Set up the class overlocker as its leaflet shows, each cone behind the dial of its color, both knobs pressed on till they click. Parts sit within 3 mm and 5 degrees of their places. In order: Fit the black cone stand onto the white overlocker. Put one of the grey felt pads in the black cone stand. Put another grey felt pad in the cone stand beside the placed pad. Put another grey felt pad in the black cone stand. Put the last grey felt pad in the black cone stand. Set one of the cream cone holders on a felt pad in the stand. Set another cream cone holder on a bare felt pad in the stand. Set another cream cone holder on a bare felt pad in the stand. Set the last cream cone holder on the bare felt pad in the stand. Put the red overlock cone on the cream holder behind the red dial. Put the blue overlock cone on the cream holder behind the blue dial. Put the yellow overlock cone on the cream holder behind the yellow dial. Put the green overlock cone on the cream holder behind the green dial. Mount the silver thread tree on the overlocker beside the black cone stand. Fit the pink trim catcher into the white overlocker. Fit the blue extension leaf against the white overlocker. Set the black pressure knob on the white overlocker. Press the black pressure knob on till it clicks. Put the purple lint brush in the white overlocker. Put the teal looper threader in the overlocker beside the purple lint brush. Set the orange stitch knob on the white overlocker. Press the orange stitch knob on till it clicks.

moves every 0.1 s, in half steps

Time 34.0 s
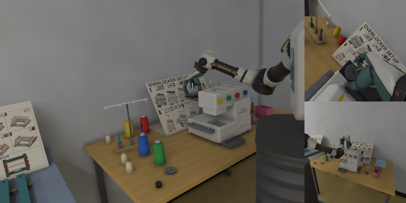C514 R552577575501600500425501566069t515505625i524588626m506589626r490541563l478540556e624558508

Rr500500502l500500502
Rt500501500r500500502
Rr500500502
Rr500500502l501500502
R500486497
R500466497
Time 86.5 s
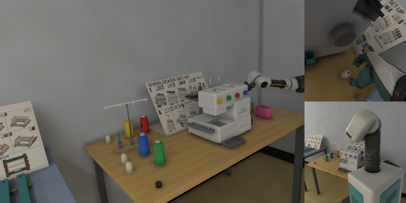C514 R632620618500600500406500535045t515517625i524577625m506577625r490541566l479539559e735590611

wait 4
R500494500
hold
hold
hold
R501512499500502500500
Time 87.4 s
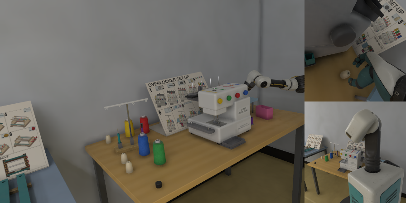C514 R632620618500600500406500535045t515517625i524577625m506577625r490541566l479539559e734590611

R501528499500504500500
R500546497500506500500
R500554497500508500500t500506500i500495500m500495500
R500552497
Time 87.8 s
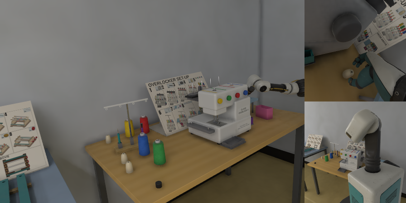C514 R632628618500600500408500538043t515518625i524576625m506576625r490541566l479539559e734596606

R503540497i500495500m500495500
R503524497i500499500m500499500
R503512500t501506498i500497499m500497499r500500499l500501499
R501504499t500502500i500499500m500499500r500499500l500501500
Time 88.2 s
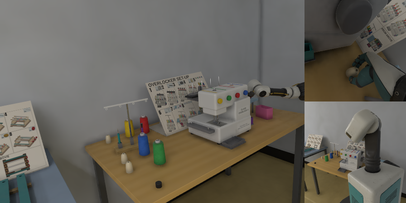C514 R632635618500600500408500539033t515524624i524572625m506571625r490541566l479539559e734600603

Rt500506499i500497500m500497499r500500499l500501499
Rt500508499i499496500m500496499r500500497l501500497
Rt500503500i500496500m500496500r500500501l500500501
Rt500497501i500501500m500501501
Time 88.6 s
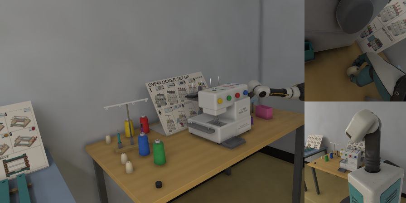C514 R632635618500600500408500539025t515529624i523569625m506568625r490540564l479539557e734600603

Rt500502500i500498500m500499500r500500502l500500502
Rt501509498i499497499m500498499r500501498l501500498
Rt501515496i499492498m500493498r500500497
Rt501513496r500500497
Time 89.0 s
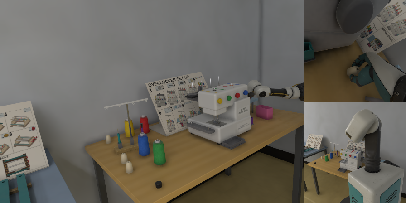C514 R632635618500600500408500539024t515529624i523568625m506568625r490541564l479539558e734600603

Rt501512497m500493498r500500497l501500498
Rr500500497l501500498
Rl500500498
Rr500500497l500500498
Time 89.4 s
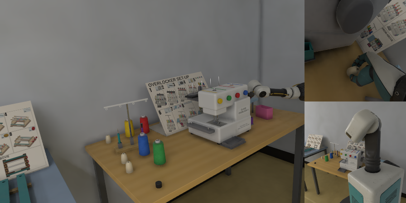C514 R632635618500600500408500539023t515529624i524568625m506567625r490540561l479539555e734600603

R501484499
R501464499r500501497l500501498
R497434503
R492406506501500501500
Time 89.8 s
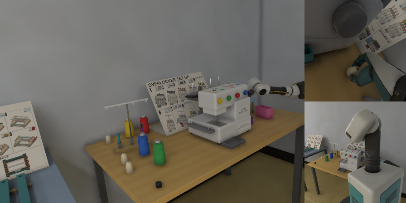C514 R631630619500600500408500539023t515529624i524568625m506567625r490541558l479540553e734597605

R483384509r499501498l500501498
R479376510
R473374511
R470374508r500502499l500501499
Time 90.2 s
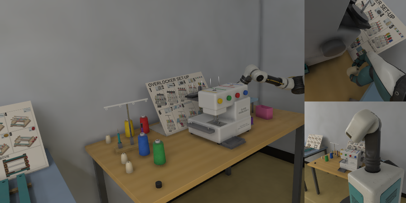C514 R627607621499600501408499539023t515529624i524568625m506567625r490541556l478541551e725589608

R469378504
R467378499501500501500
R465380497
R460380492
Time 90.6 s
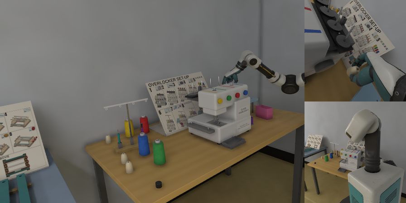C514 R620584622499600501408499539023t515529624i524568625m506567625r490543556l478542550e706585600

R456380486500502500500
R450382477
R447390466501504501500
R441398455501504501500
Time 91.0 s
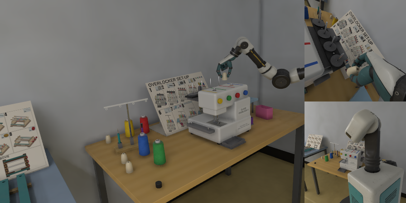C514 R610562618499600500409499541023t515529624i524568625m506567625r490543556l478542550e684570585

R439418445500506500500
R443442438501506499500
R459474450
R480498472
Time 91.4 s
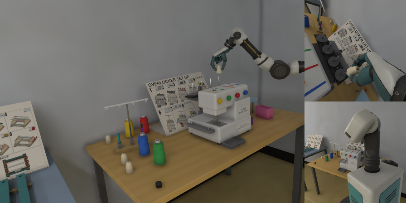C514 R599551607501600500410500544023t515529624i524568625m506567625r490543556l478542550e673555570

R496508493499502501500
hold
hold
hold
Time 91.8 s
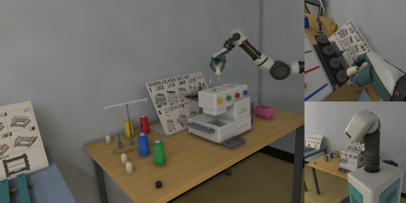C514 R598552607500600500410500544023t515529624i524568625m506567625r490543556l478542550e673556570

hold
hold
hold
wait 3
R506498497
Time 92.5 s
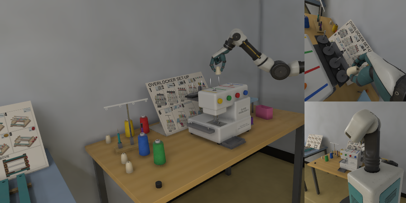C514 R598552607500600500410500544023t515529624i524568625m506567625r490543556l478542550e673556570

hold
hold
hold
R504500496503500500500
R506504494506500500500
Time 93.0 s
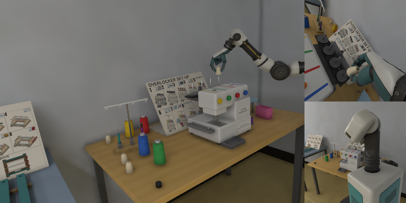C514 R599553607500600500410500544023t515529624i524568625m506567625r490543556l478542550e674557570

R506512494
R503516497
R503520500
R504528498
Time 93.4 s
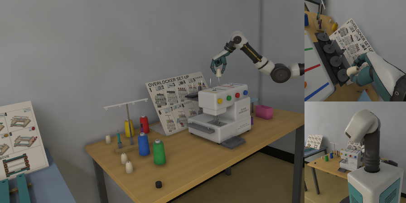C514 R599556606500600502410499544023t515529624i524568625m506567625r490543556l478542550e674561570

R504542498
R503558497t500512497
R503560497
R503552497
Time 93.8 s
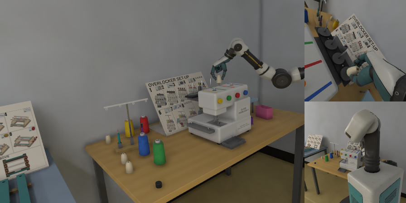C514 R599567606500600502410499544023t515529624i524567625m506567625r490543556l478542550e677570571

R503532497
R501516499t500509497i500495499m500495498
Rt500503500i500498500m500498500
Rt500499500i500501500m500501500
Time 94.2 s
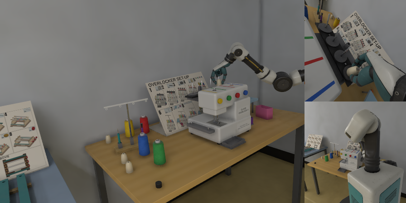C514 R599572606500600502410499544024t515529624i524567625m506568625r490543556l478542550e679573572

R504496498t500497500i500504500m500503500
Rt500495500i500506500m500505500
Rt500489500i500509500m500509500r500498504l500498504
Rt500491500i500505500m500506500r500499504l500499503
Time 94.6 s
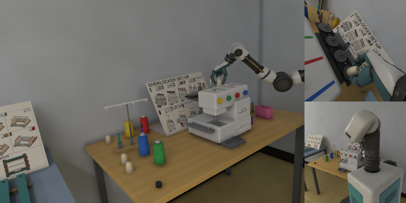C514 R599572606500600502410499544035t514523624i524573625m506573625r490543556l478542551e679574572

Rt501494500m500503500r500498507l501498506
Rr500500504l501499502
Rr500500504l501498503
Rr500500502l501499503
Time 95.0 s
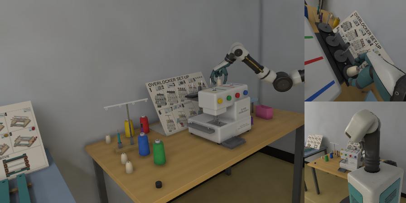C514 R599572606500600502410499544044t515517624i524576625m506576625r490541563l479539556e679574572

Rr500500502
Rr500500502l500500502
Rl500500501
Rr500499501l500500501
Rr500499501
R503486497
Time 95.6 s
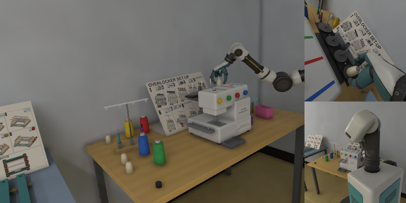C514 R599572606500600502410499544044t515517624i524576625m506576625r490541566l479539559e679574572

R503470497
R503448497t500503500i500499500m500499500
R501430499t500508499i499497500m500497499r500500498l500501499
R507426513500506500500t500503500i500499500m500499500r499500500l500501500
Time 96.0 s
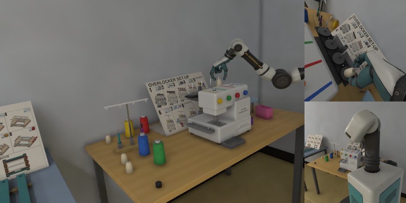C514 R599564606500600502410499544040t515520624i524575625m506575625r490540566l479539559e676567571

R518442536501516501500t500506499i500497500m500497499r500500498l500501499
R530456564503524503500t500497501i500501501m500501501r500500501l500500501
R535462585504530504500
R538462597504532504500i500501500
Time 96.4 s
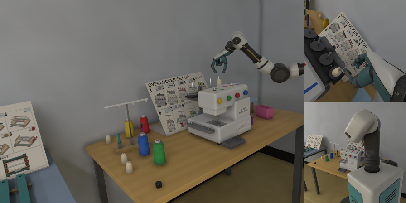C514 R603555617499600503417497556038t515521624i524575626m506574625r490540566l478539559e676560575

R539464601506534503500t500498500
R538468600507534504500
R538470600507534504500
R536474595507534504500
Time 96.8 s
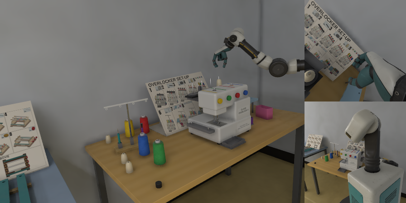C514 R610549638498600507433493574040t515519625i524574625m506575626r490540566l478539560e678553581

R535476588507534504500
R526484563507528504500
R516488538506520503500
R506492514504510501500
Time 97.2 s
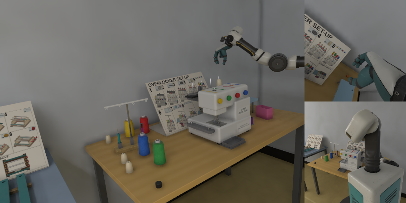C514 R615546652498599511448489585040t515519624i524574625m506575626r490540566l478539560e680547585

hold
R503496497
hold
hold
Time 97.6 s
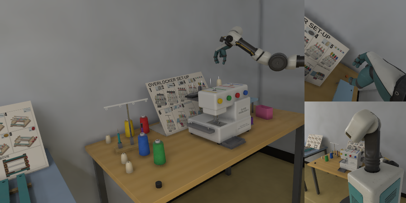C514 R615546653498599512449488585040t515519624i524574625m506575626r490540566l478539560e680546585

hold
hold
B501500500
B504501501
B507502501
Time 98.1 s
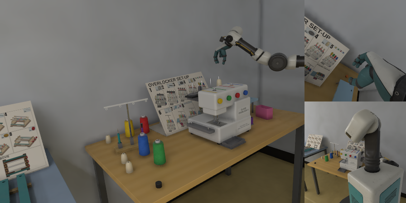C514 R614546652498599512449488585040t515519624i524574625m506575626r490540566l478539560e679546584

B509502501
B512503502
B515503503
B518504503
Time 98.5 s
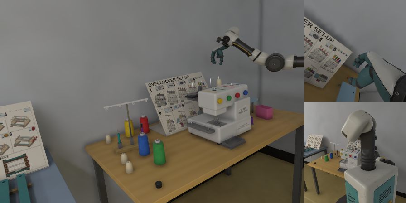C514 R608546650498599512449488585040t515519624i524574625m506575626r490540566l478539560e674546582

B520505503
B522506504
B525506504
B528506504
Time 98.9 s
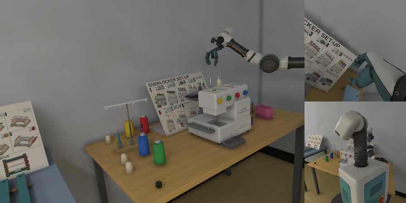C514 R597546645497599512448488585040t515519624i524574625m506575626r490540566l478539560e664546578

B530507505
B532507506
B534508506
B536509506
